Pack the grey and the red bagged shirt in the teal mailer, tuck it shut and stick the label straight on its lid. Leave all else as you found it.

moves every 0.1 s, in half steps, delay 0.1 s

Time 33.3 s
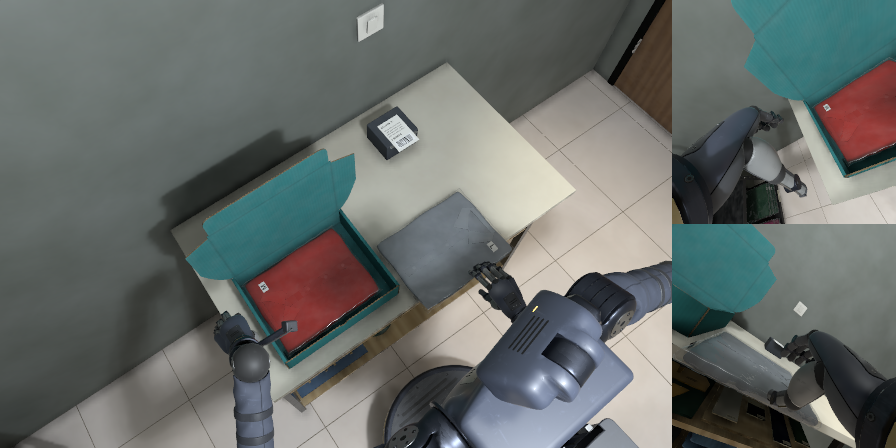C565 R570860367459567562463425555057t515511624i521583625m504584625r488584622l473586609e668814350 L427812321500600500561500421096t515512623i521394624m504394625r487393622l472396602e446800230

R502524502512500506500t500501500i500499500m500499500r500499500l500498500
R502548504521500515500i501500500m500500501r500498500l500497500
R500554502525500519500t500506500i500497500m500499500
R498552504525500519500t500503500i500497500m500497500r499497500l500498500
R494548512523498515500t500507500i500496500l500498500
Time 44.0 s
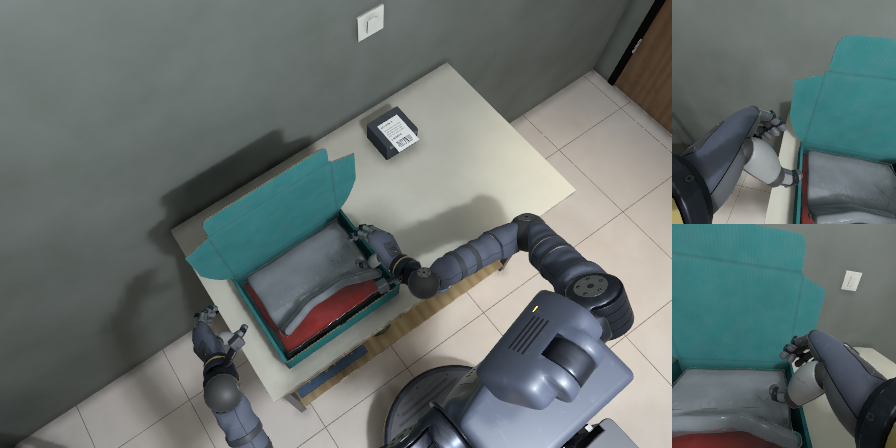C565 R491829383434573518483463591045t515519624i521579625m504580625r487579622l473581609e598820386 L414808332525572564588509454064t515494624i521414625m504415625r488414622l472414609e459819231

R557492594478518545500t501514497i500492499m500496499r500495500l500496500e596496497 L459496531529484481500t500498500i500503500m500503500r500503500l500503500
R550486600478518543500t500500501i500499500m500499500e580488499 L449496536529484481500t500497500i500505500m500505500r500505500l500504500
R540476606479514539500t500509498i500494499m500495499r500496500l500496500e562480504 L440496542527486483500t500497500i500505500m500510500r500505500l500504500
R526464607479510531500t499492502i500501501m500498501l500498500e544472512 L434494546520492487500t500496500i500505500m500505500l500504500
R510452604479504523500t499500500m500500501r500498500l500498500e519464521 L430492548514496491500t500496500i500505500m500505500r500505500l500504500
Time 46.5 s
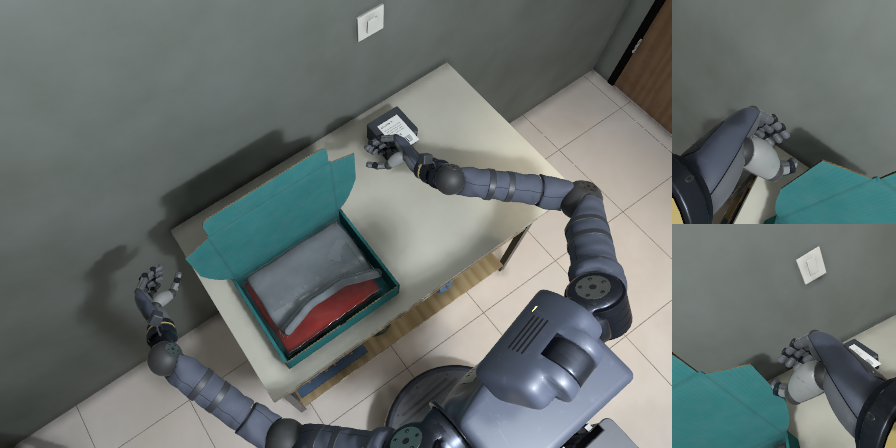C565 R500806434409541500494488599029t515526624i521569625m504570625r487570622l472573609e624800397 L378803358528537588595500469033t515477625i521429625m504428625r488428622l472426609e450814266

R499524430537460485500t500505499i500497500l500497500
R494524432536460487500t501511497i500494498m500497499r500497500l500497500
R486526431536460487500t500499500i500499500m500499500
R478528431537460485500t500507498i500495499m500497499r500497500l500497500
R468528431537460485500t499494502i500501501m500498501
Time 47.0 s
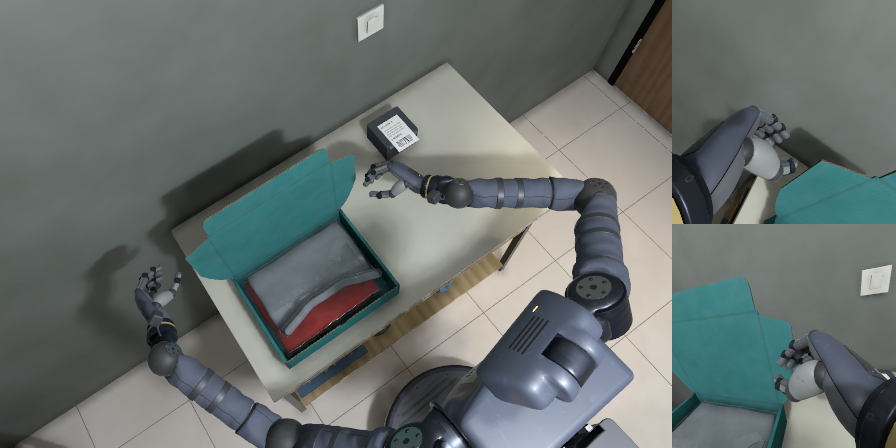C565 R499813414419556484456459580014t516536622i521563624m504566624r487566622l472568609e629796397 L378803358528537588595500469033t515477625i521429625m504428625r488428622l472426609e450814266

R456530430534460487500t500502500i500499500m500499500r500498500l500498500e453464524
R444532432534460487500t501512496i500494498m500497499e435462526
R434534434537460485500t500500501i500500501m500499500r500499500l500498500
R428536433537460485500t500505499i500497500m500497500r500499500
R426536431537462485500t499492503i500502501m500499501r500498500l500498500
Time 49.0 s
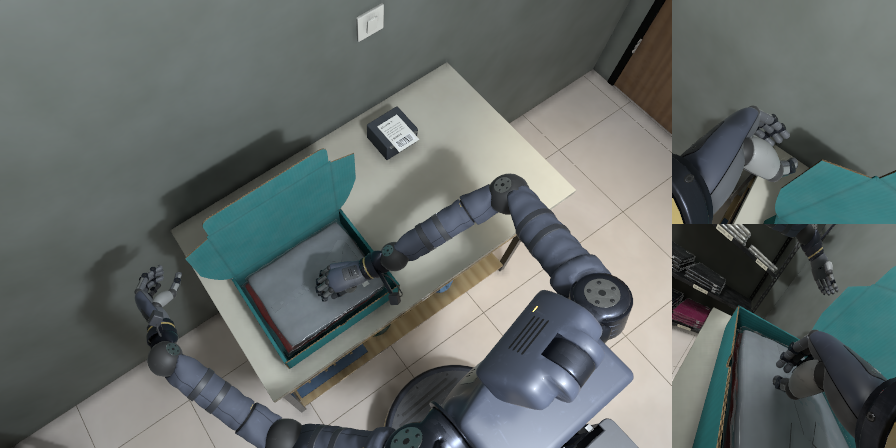C565 R471856358458590489413456478012t515533625i521561626m504560626r487561622l473563609e579791397 L378803358528537588595500469033t515477625i521429625m504428625r488428622l472426609e450814266

R508524486
R504494494
R500462500
R498446504
R498444504
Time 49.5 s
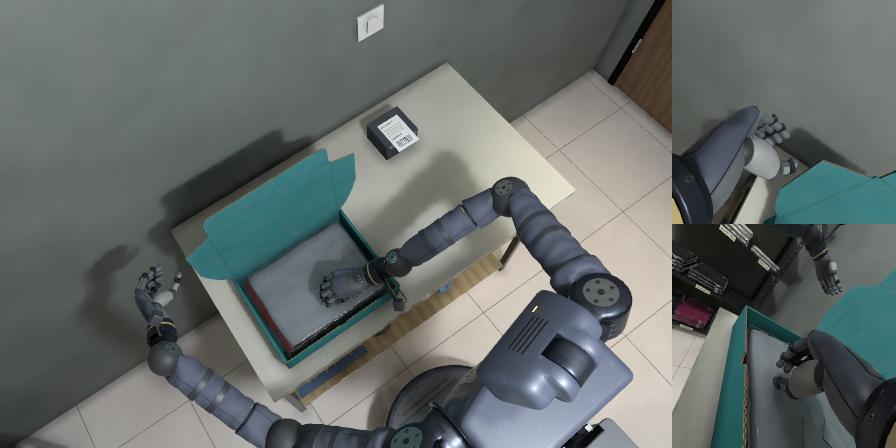C565 R473857356458590489413456478012t515534625i521561626m504560626r487561622l473563609e580792397 L378803358528537588595500469033t515477625i521429625m504428625r488428622l472426609e450814266

R498446504
R498450504
R500470502
R500490500
hold
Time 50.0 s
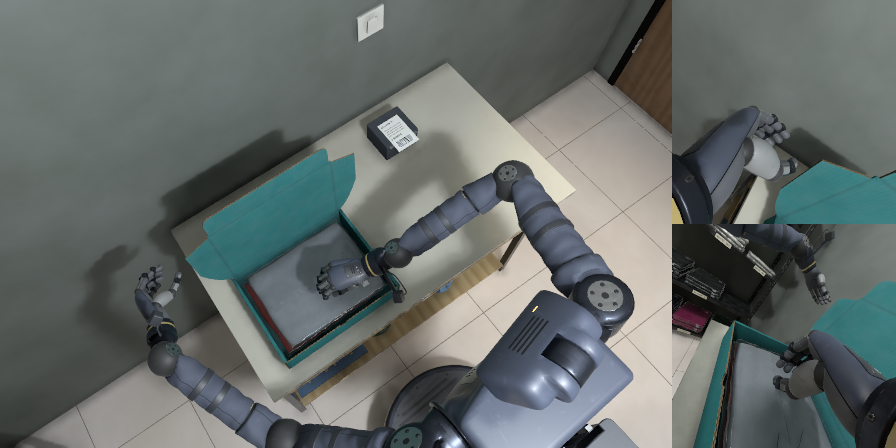C565 R472844357458590489413456478012t515534625i521561626m504560626r487561622l473563609e579779400 L378803358528537588595500469033t515477625i521429625m504428625r488428622l472426609e450814266

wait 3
R502498500
hold
R500498500
R500498500
hold
hold
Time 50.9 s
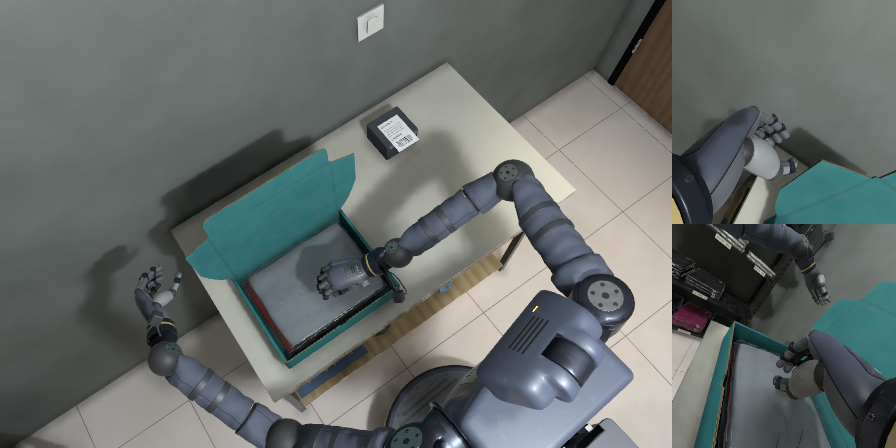C565 R472843356458590489413456478012t515534625i521561626m504560626r487561622l473563609e579779400 L378803358528537588595500469033t515477625i521429625m504428625r488428622l472426609e450814266

R527486537486516505500t500498500i500502500m500502500r500502500l500502500
R553472572470534513500t500496500i500503500m500504500r500503500l500503500
R567468588463540515500i500503500r500504500l500504500
R569468591463540515500t500497500m500503500e624554496
R565468586463540515500t500497500i500503500m500503500r500503500l500503500
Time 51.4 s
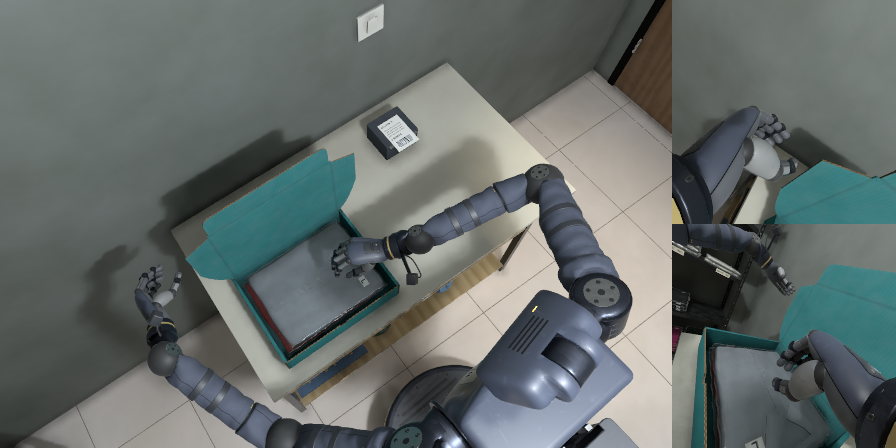C565 R483837371447583482415448509018t515530625i521563626m504564626r487564622l473566609e599789402 L378803358528538588595500469033t515477625i521429625m504428625r488428622l472426609e450814266

R561470582463540515500t500497500i500503500m500503500r500503500
R561470584464540513500t500496500i500504500m500504500r500504500l500503500
R561468584464538513500
R555468584463538515500t500497500i500503500m500503500r500503500l500504500
R547468584463540515500t500497500i500503500m500502500r500502500e553518474
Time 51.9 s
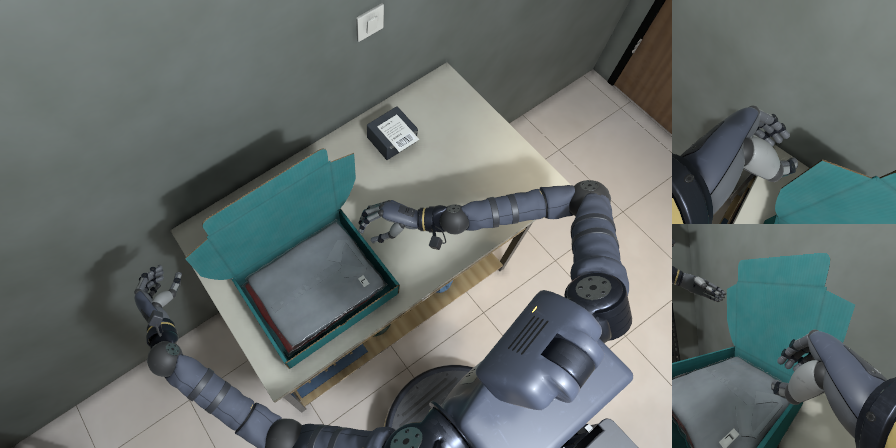C565 R499828394429567479435449556027t515526625i521568626m504568626r487569622l473570609e627799396 L378803358528537588595500469033t515477625i521429625m504428625r488428622l472426609e450814266

R535464583463540515500m500502500r500502500l500503500e535510481
R523462581463540515500t500498500i500502500m500502500r500502500e516508489
R509462580464540513500
R499458582466540513500
R487456584466540513500
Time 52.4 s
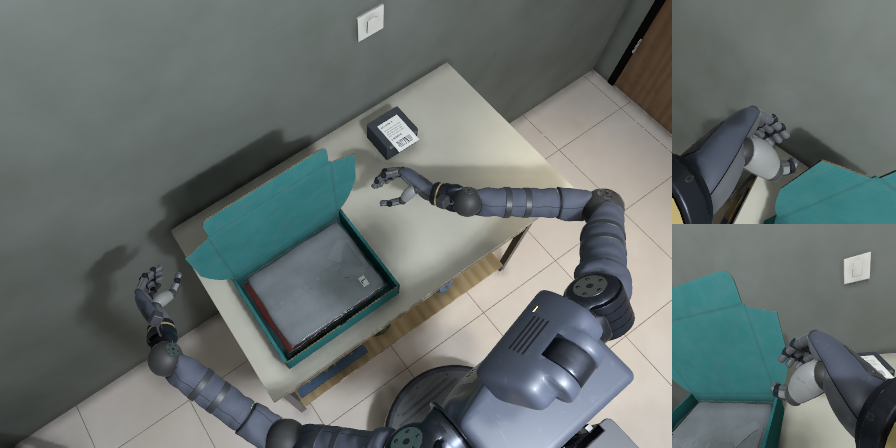C565 R506817418414550488469469590033t515523624i521571626m504571626r487572622l473573609e635802392 L378803358528537588595500469033t515477625i521429625m504428625r488428622l472426609e450814266

R479454581464538513500
R475452581463538515500
R477456575468538513500e439500516
R486474546480524507500
hold
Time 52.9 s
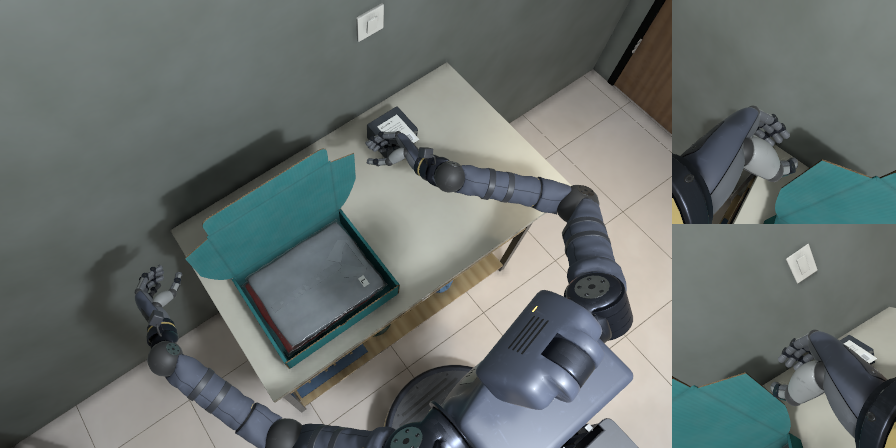C565 R500804440407538505505499600033t515523624i521571626m504571626r487572622l473573609e622803396 L378803358528537588595500469033t515477625i521429625m504428625r488428622l472426609e450814266

hold
hold
hold
hold
hold
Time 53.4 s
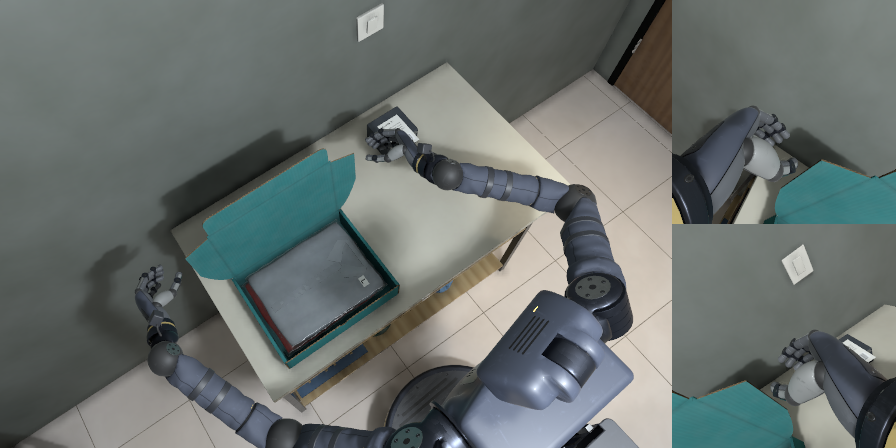C565 R500804440407537506507500600033t515523624i521571626m504571626r487572622l473573609e620803396 L378803358528537588595500469033t515477625i521429625m504428625r488428622l472426609e450814266

R500500500
R500500500
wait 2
R480500487500498500500t500506500i500494500m500494500r500495500l500496500 L520502511500502500500t500495500i500504500m500505500r500505500l500505500
R463500475500496500500t500510500i500489500m500490500r500490500l500492500 L539504523t500490500i500508500m500510500r500509500l500509500
R455500468500494500500t501505499i500496499m500498499r500493500 L547504530500504500500t500489500i500511500m500512500r500511500l500512500
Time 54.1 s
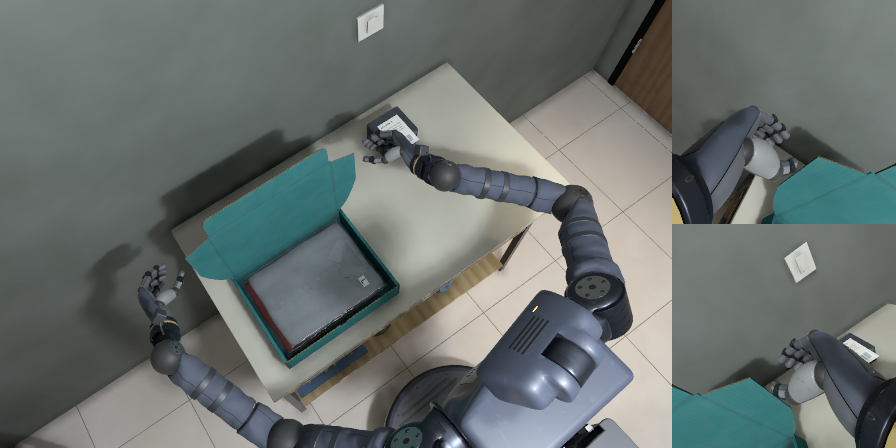C565 R497804438407537505505500600028t515525625i521568626m504569626r487570622l473572609e618803396 L381804360529538588595500469029t515475625i521431625m504431626r488430622l472428609e451815266

R455500470500494500500t502516495i500491497m500495498r500493500l500492500 L545502532500506500500t500494499i500502500m500502499r500505500l501506500
R457500470500494500500t500504500i500494500m500494500r500494500e464502501 L545500532500508500500t501482494i500509497m500505498r500506500l501506500
R459500473500494500500t500500501i500497501m500496501l500494500e468498501 L541500529500508500500t500496500i500505500m500505500r500505500l500506500
R475498483t499496502i500499501m500496500r500494500l500494500 L525500517t499500501i500503501m500504501r500505500
Rt500496501i500495500m500495500r500499499l500494500 Lt500510503i500500502m500498501r500501499l500506500
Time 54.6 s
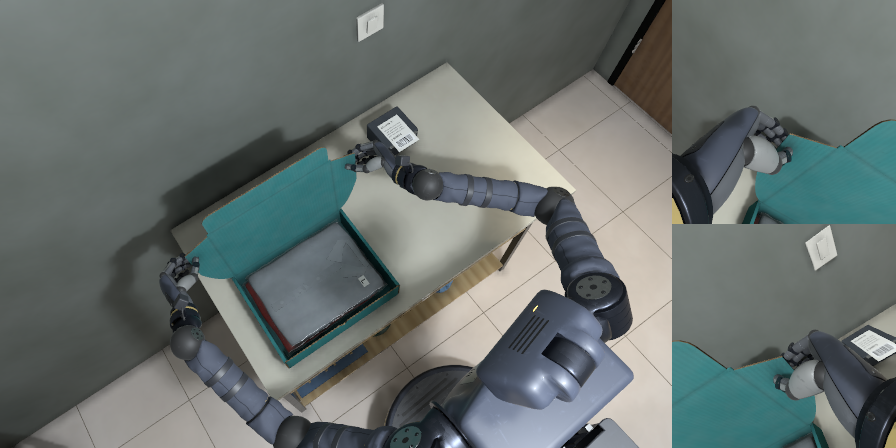C565 R486804431407538500500500600011t515534624i521559626m504560626r487560622l473561610e608805396 L392804367533538586593501464004t515460623i521442624m504440626r487440622l472440610e454818267

Rl500499499 Li500504500l500506500
Ri500495500m500495500 Li500506499
Ri500495500m500495500 Lt500502500i500506500r500501500
Rt501509498i500496498m500498499r501499500 Li500505500r500501500
R498500498l501500500 Lt501486496i500504498m500504498r500502499l500498500
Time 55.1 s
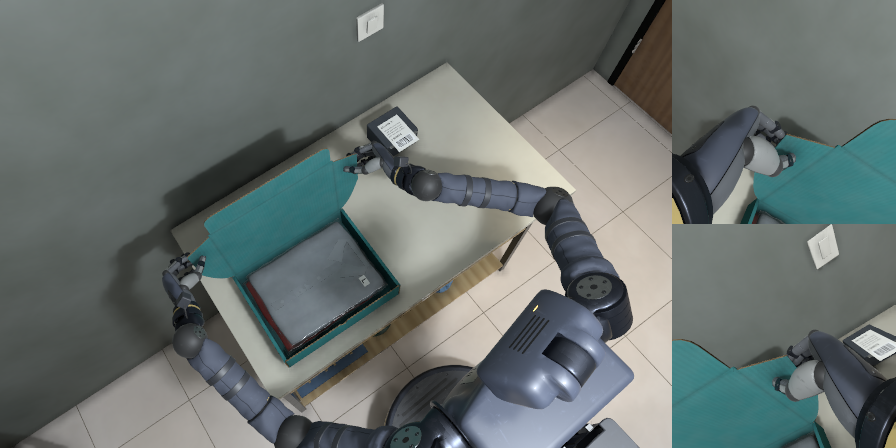C565 R486804431407538500500500600007t515531625i521553626m504553625r487560621l472560609e608805396 L393804368534538586593501463011t515469625i521447626m504437626r487439622l472447610e455819268

Rt501512497i500495498m500499499 Lt503471489i499512494m500509497r501504499
Ri500498500m500497499l501499500 Lt505460480i498518490m501512495r501505498
Ri500497499m501496498r500498499 Li498518490r501506498
Rt501509497i499496498m501496498 Li498520489m501507496r500507497l500501500
Rt501511497i499495498m501495498
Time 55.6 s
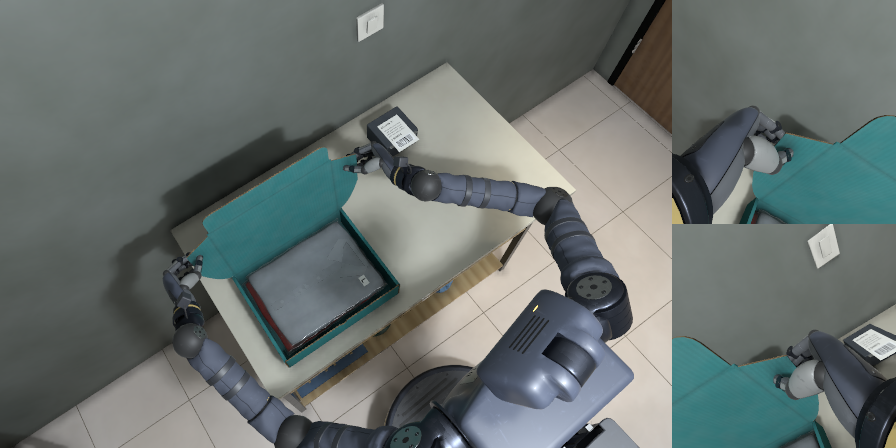C565 R485804430407538500500500600002t515535624i521551625m504553625r488559621l472560609e607805396 L394804368534538586593500463000t515461623i522449624m505444623r488440621l472445610e455819268

R500500498500502500500t501512497m500495498l500499500 L498498498500496500500m500507497
R502500492500514502500t501513496i500495498 L502500494502484498500
R504500486502528502500t501514495i500493498m500494497 L506500490502474498500
R505500484502534504500t501515495l501498500 L510500488502468500500
R503500486500534504500t502516494i499492497m500493497 L510500490504466500500
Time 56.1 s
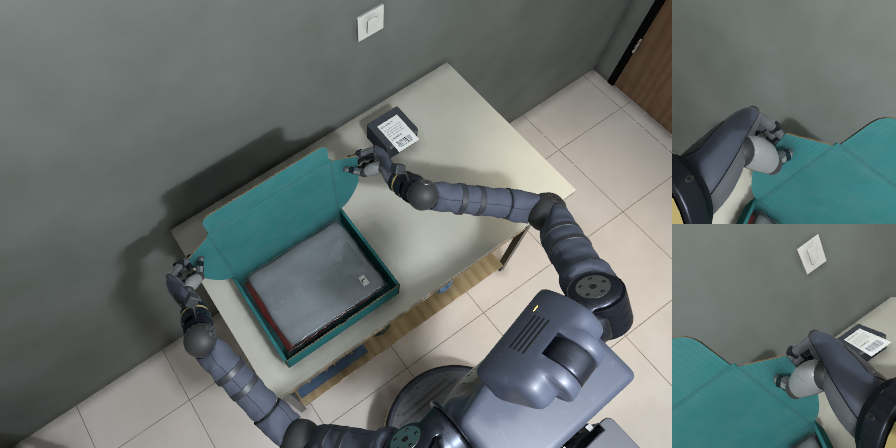C565 R486804429408537512513499599001t515536624i522551625m504553625r488559621l472560609e605809394 L394804367523537590597500475000t515461623i521449624m505444624r487440621l472446610e457822266

R503500486500534504500t502518494i498491497e457524480 L508500494504464498500
R501502486502534504500t502519493i498491496e455520480 L508500494504466498500
R503502486502530504500t503521492e459518481 L510500492504470500500
R503502484502526506500e465518479 L512502490504474500500
R501502484504524508500t503523491i500491496m501494496r500499500l501498500e467518479 L514502493506476500500
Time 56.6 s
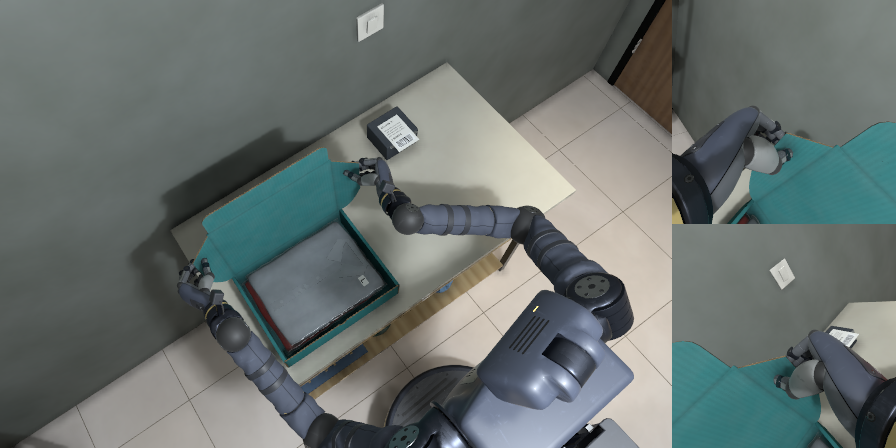C565 R487804426414534538541500591000t514535624i520549625m503552625r488558621l471559609e594815389 L397804365497533594600500503000t514461623i521449624m505445624r487440621l472446610e469831270

R501502482504524508500t504524490m501493496e467516479 L514502493508476500500
R499502482504522508500 L514502495506476500500e545520526
R495502482504520508500t504526489i499490496r500498499l502497499 L516502497506478500500t508466482i498520490e535514515
R495502478504514506500 L520500497506486502500e524512499
R497502474504506506500t504528488i498487495m501491495 L524500495506494502500e516510489
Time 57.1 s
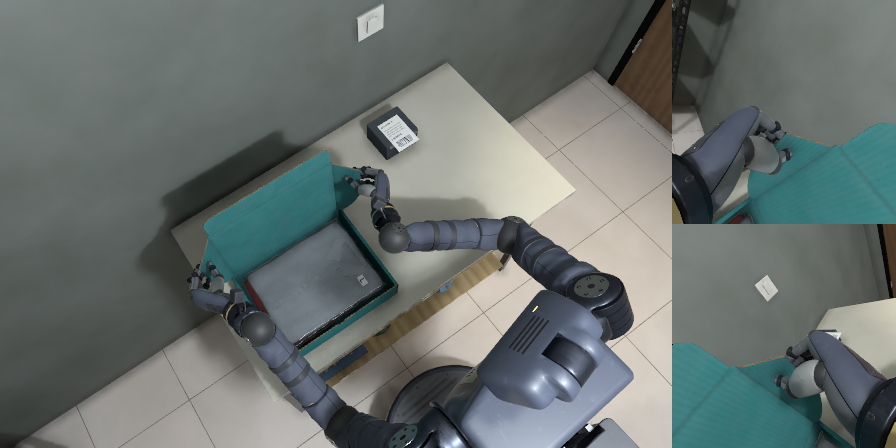C565 R487804422422529555557499582000t514536624i522550625m504552625r488558621l471559609e585818383 L401804363478528593597500523000t514460623i521449624m505444624r487440621l472446610e480837275

R495502470504502508500t504528488i498486494m501490495l502498500 L528500495t507468482i498521489m500508496e513510484
R493500470502500508500t504528487i498484493m501488494r500498499 L532498499504500500500e511510484
R489502470502498506500t504528487i500482492m501487494 L532500503504500500500t507468483i498524488m500510496r501506498l501502500e510508486
R485502471502498506500t505528486i500481491r500499500l502498499 L532500505504502500500e510508488
R483502471502498506500t504529486i499480490m500487493l500499500 L532500507506502500500e510506490
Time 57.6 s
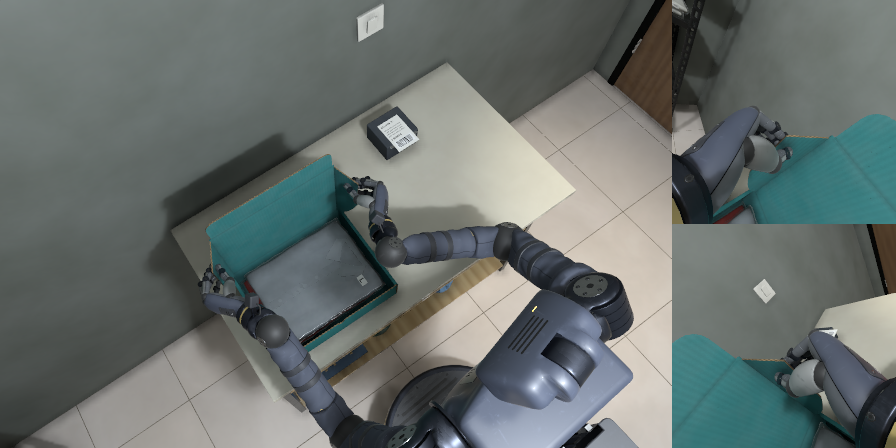C565 R486805415422525558559500580000t515539623i520551626m506552625r488556620l473557609e582821380 L407805361475525594597500525000t515459623i520448625m504446623r488444620l472447610e483840270

R483500471t504530485i499479490 L532500509t507467482i499525487e508506492
R479500473504496502500t503532484r500499500l499501500 L532500513504502500500e506504494
R481504471504496504500t504533482i498479489l500499500 L532502511504504500500t506466481m500505498r500500501e504504488
R502514454t504534482i498477489r500498500 L539514485e510508458
R522528433i498476488l501500500 L549526460i499523488e526516435
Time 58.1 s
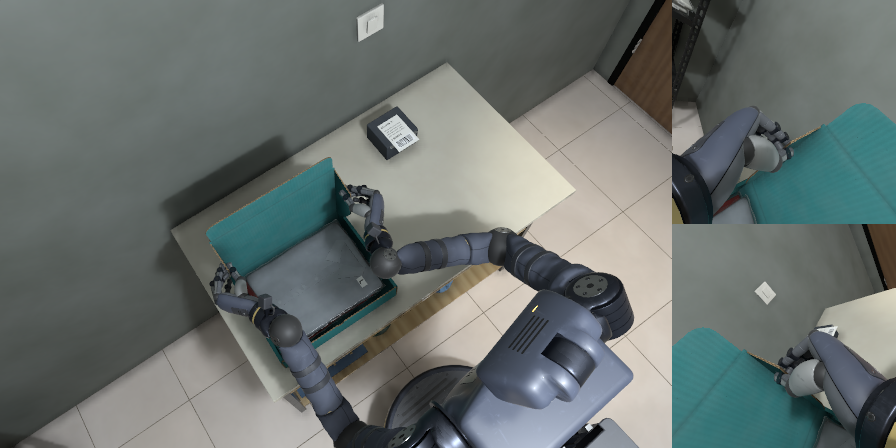C565 R484805410423520560561499579000t516539624i521552626m503552625r488555620l473556609e579822378 L413806361474521594596500527000t516460623i520446626m504447623r488446619l473448610e486841267

R531538423t504534481i498475487m503486493l500499500 L554536448500506500500e543520427
R531546425t504534481i497473486m503485492r500498499 L554544448t506467481m501507496r500501500e549518426
R530554433i497475488e536546457 L550552452
R528562439e540548449 L546558456t505469482m501509495r500502500
R524568443i497474486m503484490e540542451 L541564459
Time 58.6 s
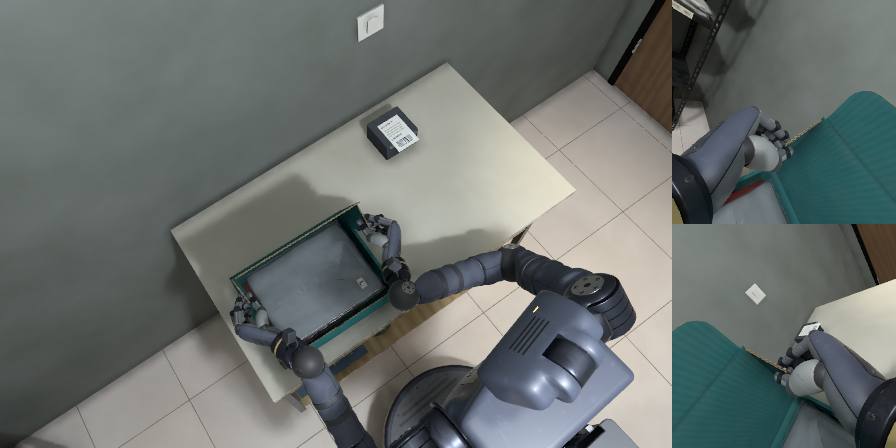C565 R495815393422518560561500579000t516540623i522553626m502553626r488552619l472555609e586831370 L425816344473520594596501527000t516458623i521444626m504445624r488447620l473448610e498846249

R522572449e542542445 L537568465
R521572459e542534453 L529566473t506470483i497528486r500502500e532492439
R519566471t502526488i497479491m500487493e541526459 L521560479i498527487e516488445
R515554483t501509497i499493498m499495498e537522459 L510546486i497528486
R512540492t500499500i500502500m499501500r500501500l500501500e533518463 L506532492498504498500i497530484r500502499
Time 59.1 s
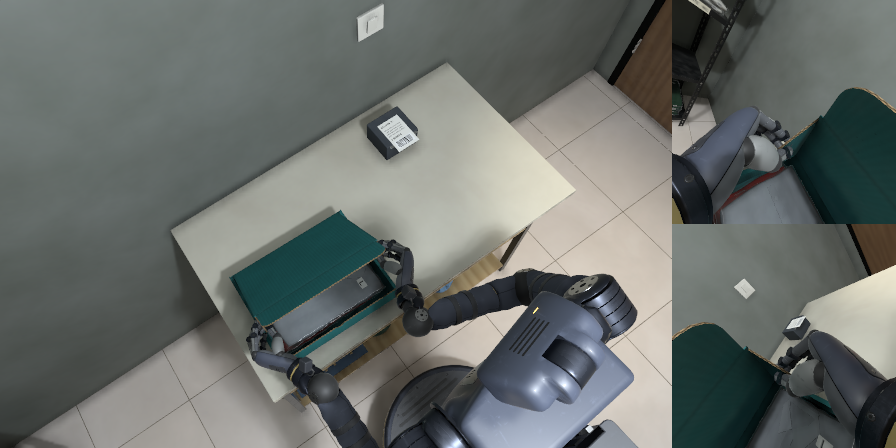C565 R502831382422518559560499580000t516539624i523553626m506553626r488552619l472555609e597841358 L431832333474519595596501527000t515458623i522444626m504445624r488449620l473448610e512846233

R508526500t500498500i500504501m499503500r500503500l500503500e521510479 L506518500496490498500i497531484e524504513
R506516498t499501499i500501500m499501500r500501500l500501500 L508508508496478498500e540512543
R517520479t499501499i500502500m499501500r500502500l500502500 L510504510498472498500e550512560
R531526459t499498499i500506500m500504500r500504500l500504500e533512469 L508504508498472498500e546508558
R551520464t499487500i500516498m500513499r500510501l500510500e553510470 L506504508498484500500e525504537
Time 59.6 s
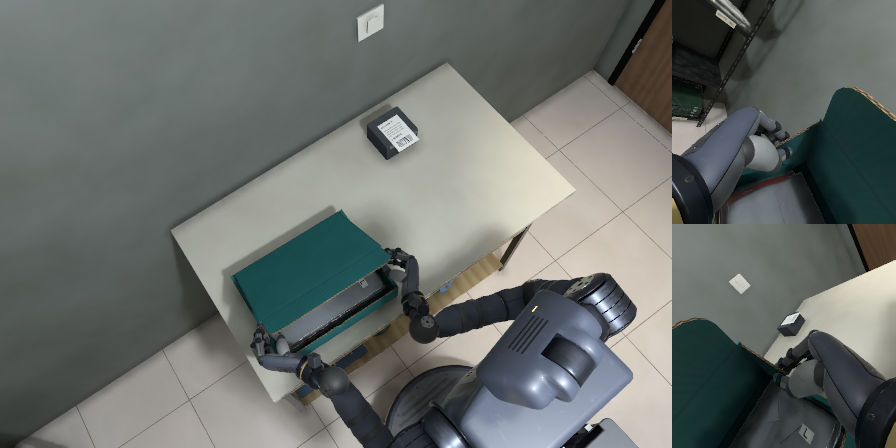C565 R506837378421520558559500581003t516537624i522554627m504555627r488554619l472557609e602844351 L431834332458520588590500543000t515458623i522446626m504445624r488451619l473448610e522847240

R569506480t499494500i500513498m500504499r500506502l500504500e573504481 L504504506
R580484501508496498500t500489501i499509496m500509499r500512502l500509500e586492503
R580462513516492497500t500497501i499502499m500502500r500507501l500504500e589478527
R564442512530486493500t500494501i499505501m500508500r500510500l500509500e576468547
R542428504544482492500t500498500i500503501m500505500r500504500e562462554
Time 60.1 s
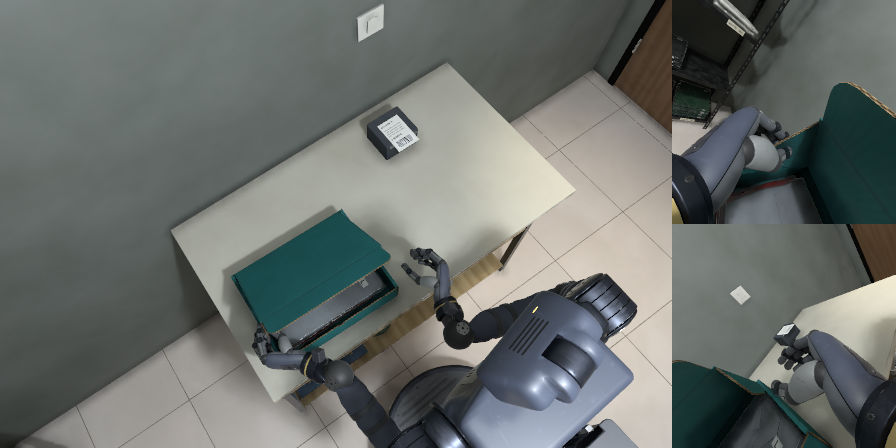C565 R526833375419517556555491583026t515525624i521567625m504566625r488568621l472568609e622843349 L431834332453519586588500547000t515458623i522446626m504445624r488451619l473448610e526847244

R530422501550480492500r500502500e554456558
R526422499550478492500m499500500r500499500l500501500e554448560 Li497528484m501510494
R520422497550480490500m500499500e548446556
R510426490551482486500t500501500r500499500e536448549
R491432478549484482500i500499500e515464541
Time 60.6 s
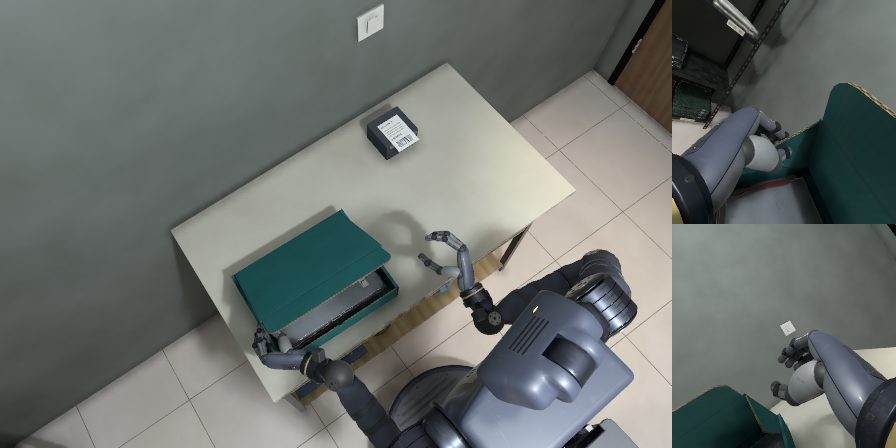C565 R533811374410503544536448577031t515524624i521570625m504570625r488571621l472572609e638830365 L431834332454519586588500547000t515458623i522447626m504445624r488451619l473448610e526847244

R469440467547488476500t500500501i500499500r500499500l500499500
R440458452541498471500t500504499i500498499m500498499
R414476437533506467500t500501500i500499500m500499500e402552484 Lt508470484
R400486430529510465500t499500500i500500501e377560470
R396490430527512463500t500499500i500502500e367554457
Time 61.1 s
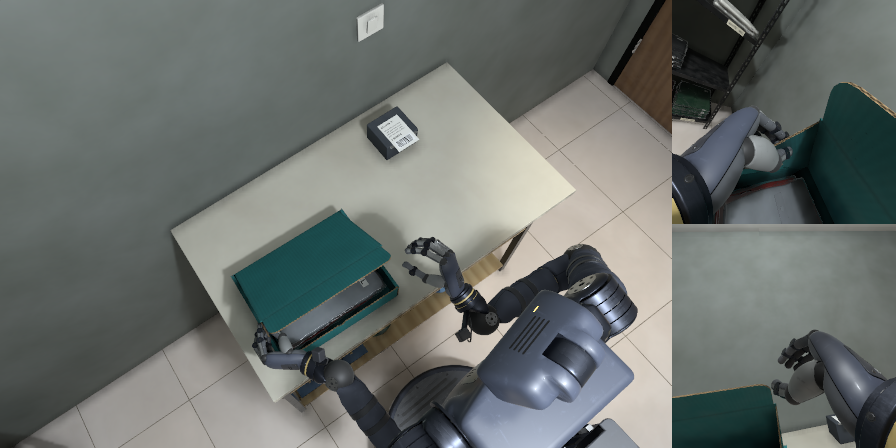C565 R518799361410512543514416552027t515526624i521568625m504568625r488570621l472572609e629831369 L431834332453519586588500547000t515458623i522447626m504445624r488451619l473448610e526847244

R396494430527514463500t500499500i500500501e364542447 L502504504498500498500
R396494430525514465500i500499500e366528441
R394496430525514465500i500499500e368514437
R402496436523512467500e382500440
R441498462515508479500
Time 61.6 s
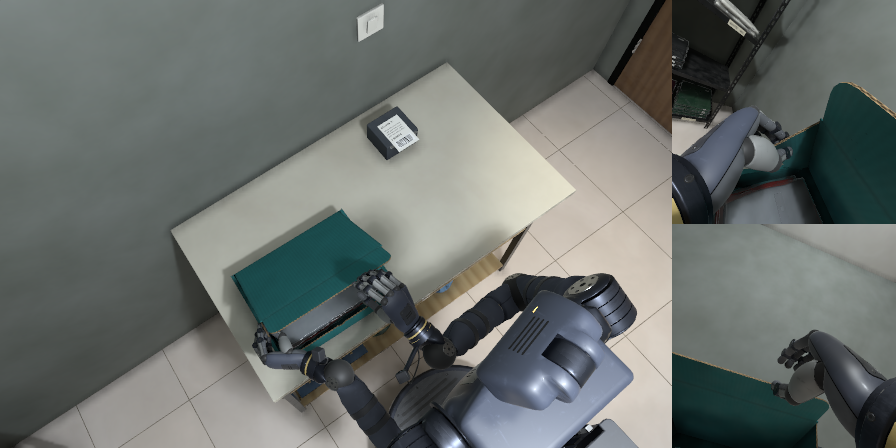C565 R489798342424527559488405529028t515525624i521568626m504569625r488570621l472572609e591841354 L432834332453520586588500548000t515458623i522447626m504445624r488451619l473448610e526848245

R480500489
R500502502 L502504504
hold
hold
hold
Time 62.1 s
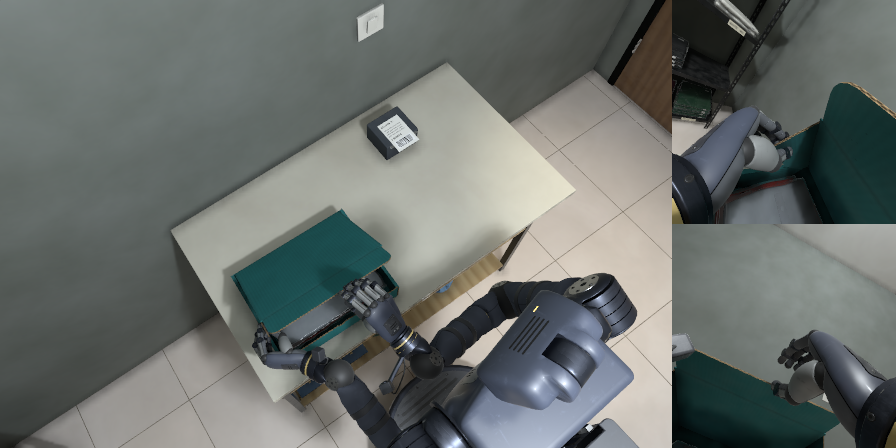C565 R484797339427529562483405525028t515525624i521568625m504569625r488570621l472572609e582841349 L431834332453520586588500548000t515458623i522447626m504446624r488451619l473448610e526848245

R502502502
R502502504
hold
hold
hold
R492512506502502500500t500504500i500495500m500495500r500496500l500495500
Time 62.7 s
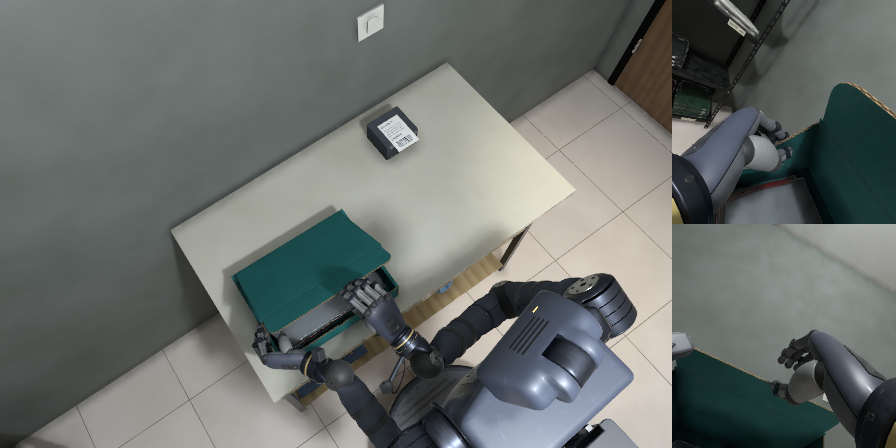C565 R485798340427530562483405525028t515525624i521568625m504569625r488570621l472572609e583841349 L431834332453520586588500548000t515458623i522447626m504446624r488451619l473448610e526848245

R484524509502504500500r500492500
R484528513i500495500m500495500r500496500l500495500 Lt509470484i497529483
R485524517500502500500t500507500i500495500m500495500r500496500l501495500
R487520522t500503500i500495500m500495500r500496500l500495500
R487520522t500503500i500495500m500495500 Lt507477489i498522489m500507496
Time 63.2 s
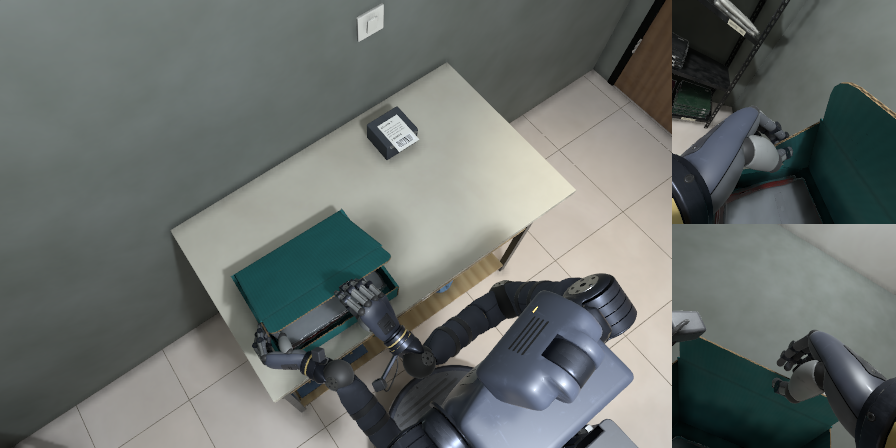C565 R481803342428529564484405525018t515530624i521563625m504563626r488564621l472566609e583841350 L431834332453520586588500548000t515458623i522447626m504446624r488451619l473448610e526848245

R487520522t500503500i500495500m500495500r500496500l500496500 Lt502492497i499508497m500503499
R487520520i500498500m500495500r500496500l500496500 Lt500501500i500499500m500499500r500499500l500499500
R492512514t500504501i500500499m500495500r500496500l500496500 Lt500502500i501498500m500498500r500498500l500497500
R498504506t500504500m500494499r500496500l500496500 Lt500503500i500497500m500497500r500496500l500496500
Rt500505500i500501500m500500499r500495500l500496500 Lt500504500i500497500m500496500r500495500l500495500
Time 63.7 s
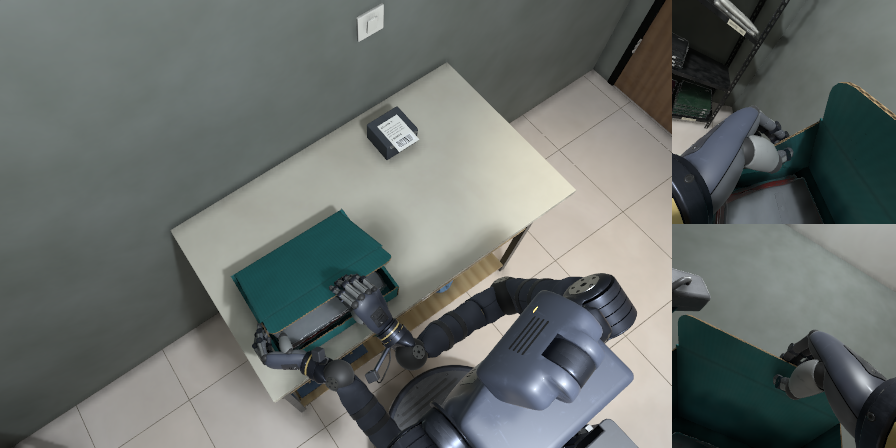C565 R478808347429529564484405525007t515535624i521558626m504556626r488557621l472559609e583840352 L432835333453520586588500548001t515460623i522445626m504444624r488450619l473447610e526848245

Rt500506499l501496500 Lt500512501i500485500m500488501r500487501l501488500
Rt500505500i500501501r500496500l501496500 Li500487499r499486502l500487500
Rt500506498i500497499m500498499r500499500l501500500 Lt500509501i499492499m500494501r500488502
R500500498t502521491i499489496m500493498r500497499l501499500 Ll499494500
R500500498t504534481i499481492m500489496r501494497l501497499 L502498498
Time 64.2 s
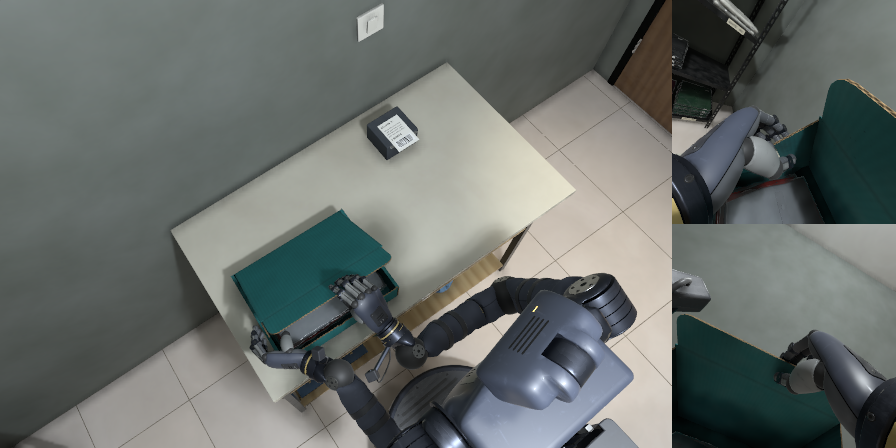C565 R478808348429529564483405525003t515539625i521559626m504555625r487553622l472556609e583840352 L432835333454521586588500547025t515472624i521431625m504432625r487435621l473433610e526848245

Rt505537477i499481491m500489494r501493497l501497499 Li500501500
R502498498500500502500t505536478m501488494l501496499
hold
hold
Rt504536479 L513512478500504500500t500502500i500498500m500498500r500497500l500498500e496494458
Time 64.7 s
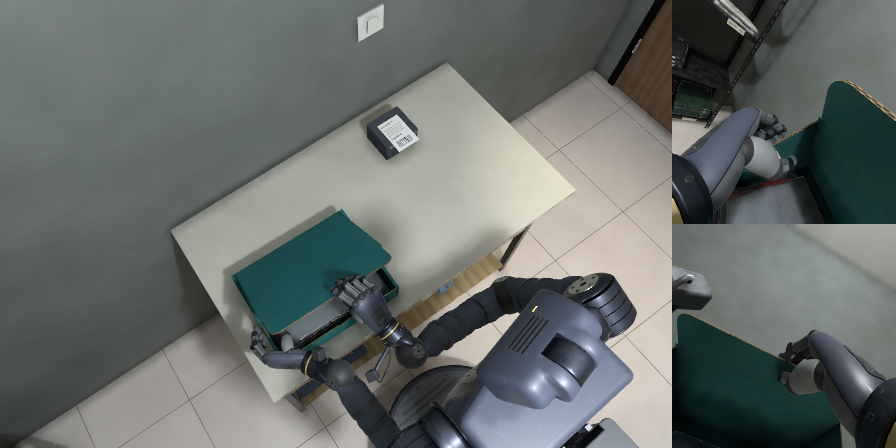C565 R478808348429529564483405525000t516542623i524555624m504553625r487553622l472555609e584840352 L432835333454521586588500547026t515474624i521433625m504433625r488433621l472430610e526847244

L522524455500506500500t500503500i500497500m500496500r500496500l500496500e489484416
R502500496 L510520436t500503500e481478405
L486506431e477476419
L454490440496502498500e446476432
R502500498500500502500 L429476463492506498500t500498500r500501500l500502500e404474445
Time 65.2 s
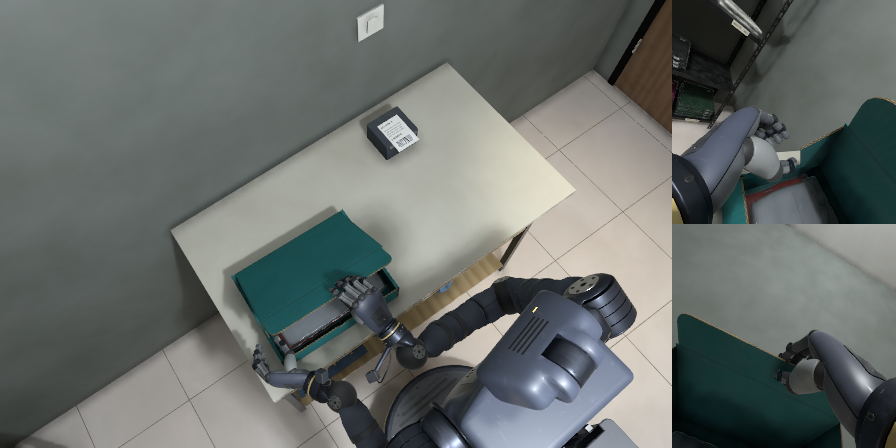C565 R478808347429529564483405525000t516542623i524555624m505553625r487553622l473555609e584840352 L433838320456521587589500545032t515477624i521430625m504429625r488429621l472427610e522843226

R500502498506500506500 L413470513488510496500t500499500i500501500m500502500e359476477
R500502500514500510500 L408468557482514493500t500497500i500503500m500503500r500503500l500503500e333474516
R500502502516500513500e497492520 L405466579478514493500t501493499m500502500e334462540
R498502504516500513500 L407466583478516493500t500497500m500503500l500503500e346450553
R498504504516500513500t504536479i496481491m500488494r501494497l501496499 L413468585476520493500t500494499i500503500r500502500e362438559
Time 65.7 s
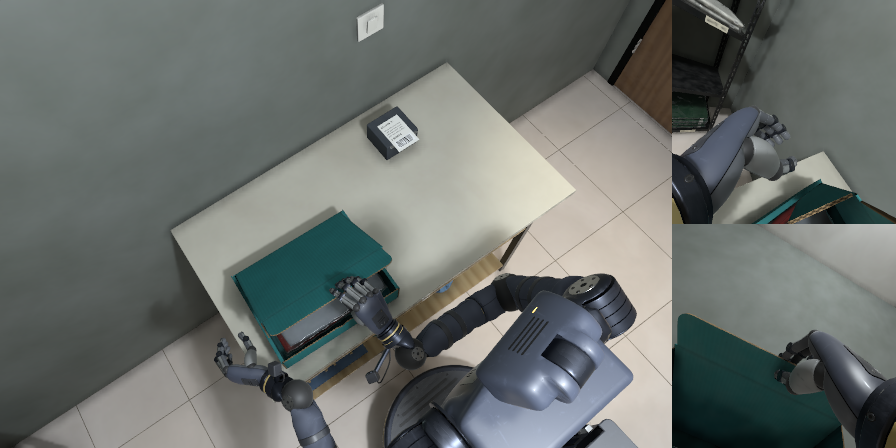C565 R478808347427520566488402516000t517542623i524555624m505553625r487552622l473555609e584839355 L410831327466534588593501536027t515474624i521432625m504431625r488431621l472429610e485835224

R500506504516500513500 L425468587474524493500t501486496i500508498m500505499r500504500l500504500e378430562
R498506504518502513500 L459474585472534499500t500499500i500501500m500501500e400426548
R498506506517502515500 L499482580472544503500t501491498i500504499m500503499r500504500l500503500
R500506504517500515500 L532490569472550505500t499506502i500499501m500502500
R502508504517500515500 L552496562474552507500t500498500i500502500r500503500l500503500
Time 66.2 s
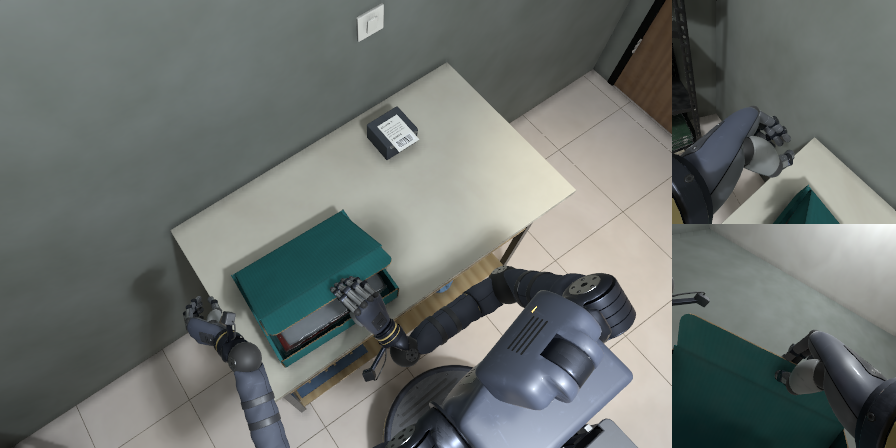C565 R478809347426502567498400500000t516542623i519555624m505553625r487552621l472556610e583837358 L396824349491555583600504508014t516465623i521436625m504435625r488436621l472434610e454817238

R502508504517502517500 L562500558476552507500t501487495i500508498m500505499
R502508506517502517500 L566500558476552507500t500501501i500503500m500503500r500503500l500503500
R500508506517500517500 L566500560476552509500t500498500i500501500m500501500
R500508506517500519500t504535480i501481491m500488493r501495498l503495498 L568500562476552509500t501493498i500504499m500502499r500502500l500502500
R500508506517500519500 L566502562474550509500t500504501i500498501m500499501
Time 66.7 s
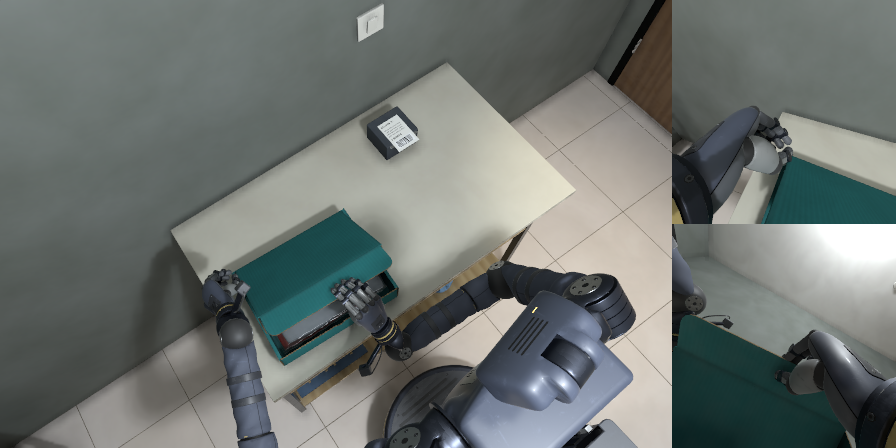C565 R478810347426483566508402483000t516542623i519556624m505553625r487552621l472556610e581835361 L413824364523574563591507459006t516461623i521441624m504440624r488440621l472437610e445806247

R500506506517500517500 L562506562472548509500t500494498i500503499m500502499r500502500l500502500
R500506506517500517500 L554514566466542511500t499508503i500498501m500501501
R500508506517500519500l502496499 L546524570459534515500t500497500i500502500m500501500
R500506506513500516500 L534534569455526518500t502486494i500508498m500504499
R500504504510500512500 L524544567453518522500t500501500i500499500m500500501
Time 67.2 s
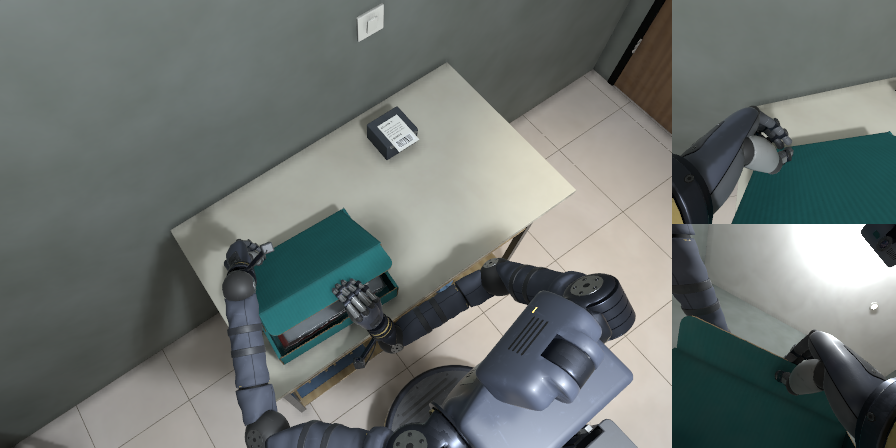C565 R477812348429464561519407467000t515542624i516555624m503552625r488552621l472556609e577833362 L429828381534591525566496425004t516460623i521442624m504441625r488442621l472440610e443800272

R500502504508500510500 L514550565453510526500t501492497i500504499m500503499
R500502504508498510500 L510554560455506526500t499510503i500498501m500500501
R500502504508498510500 L506560542467504519500t500500501i500501500m500501500
R500502502508500510500t503535480l501496499 L503566522482500511500t500497499i499503499m500501500
R500502500 L498546506t500505502i500499501m500499501
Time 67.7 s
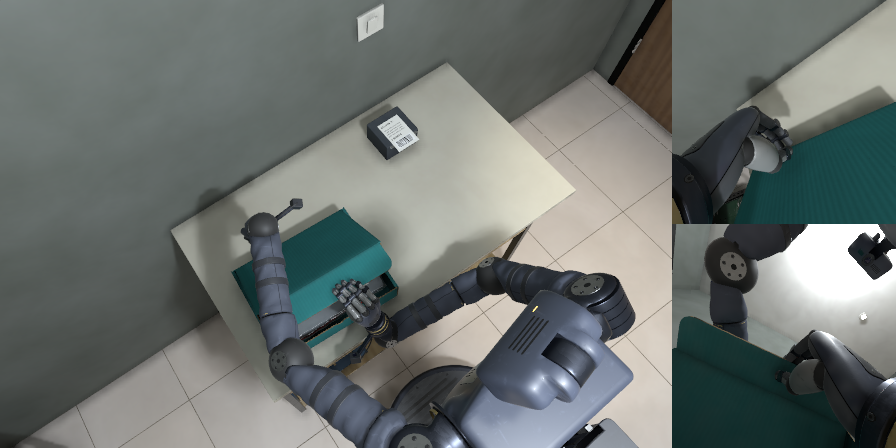C565 R477813348431455557524412459000t515542623i517555624m503553625r488552621l472556609e575832362 L432843395515597482560477423001t515459623i521443625m504443625r488442621l472440610e457791306

L498516500500500502500t499507502
R500498500500498506500
Rl502495498
hold
hold
